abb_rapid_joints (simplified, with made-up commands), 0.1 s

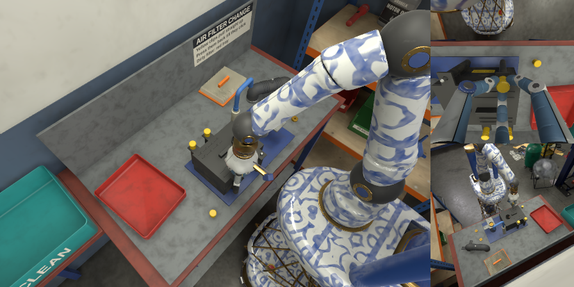R joints 10 15 40 133 -17 37 -17, 349 142 976, 0 -1 -100, 50 86 0, 14, tips 0 -14 147, 14 8 147, -13 7 146. Torso joints 589. Base. Camera 160 459 1725, 36 -39 -85, -73 -69 1
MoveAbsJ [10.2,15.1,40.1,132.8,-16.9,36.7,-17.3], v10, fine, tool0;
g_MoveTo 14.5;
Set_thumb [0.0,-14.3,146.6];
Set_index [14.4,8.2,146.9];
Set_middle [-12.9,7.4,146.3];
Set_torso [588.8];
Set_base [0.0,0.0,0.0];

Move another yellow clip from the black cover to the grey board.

MoveAbsJ [11.8,13.0,41.4,132.0,-14.3,39.0,-19.8], v100, fine, tool0;
g_MoveTo 0.2;
Set_thumb [0.0,-4.0,141.8];
Set_index [-0.2,0.2,138.9];
Set_middle [-0.3,0.4,138.9];
Set_base [0.0,-0.1,0.0];
